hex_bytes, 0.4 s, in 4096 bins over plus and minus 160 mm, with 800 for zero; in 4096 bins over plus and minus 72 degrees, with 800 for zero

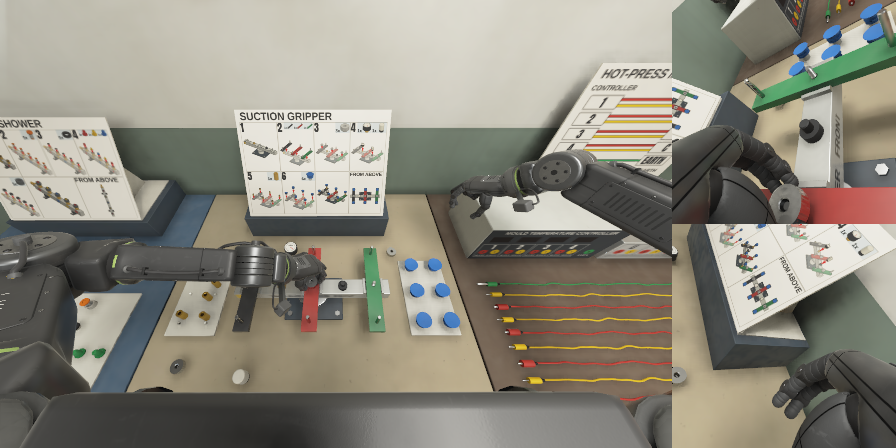R 327 429 381, 0 100 0, -64 0 76, 40, tips 13 13 105, 20 65 106, 5 65 105, -9 34 55, -18 33 50. L -62 533 226, -1 100 -2, -80 -2 -60, 26, tips 13 -21 105, 20 -59 106, 6 -61 105, -9 -33 55, -18 -33 50. Base. Head 0 52. Camera 650, 0 79 61, 100 0 0

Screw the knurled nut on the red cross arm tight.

7FC7FE8028008008008188008008008008008008008008008008008008008008008018047FF8027FE906E3B8127537D37F382B7EE7FF8287E88018017E180A8027E3800800800800800
